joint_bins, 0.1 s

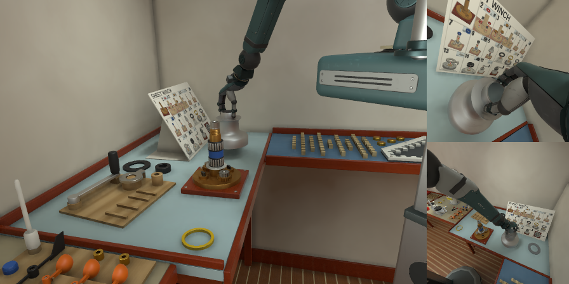R joints -7 54 96 -7 0, 676 86 171, 0 0 -100, 99 11 0, 51, tips 15 12 125, 21 78 126, 3 77 125. Torso joints 814. Base. Camera -300 659 408, 85 -44 -30, -47 -88 -4

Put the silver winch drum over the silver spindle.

124 117 138 129 129 95 128 128 128 128 128 128 128 128 128 128 128 128 128
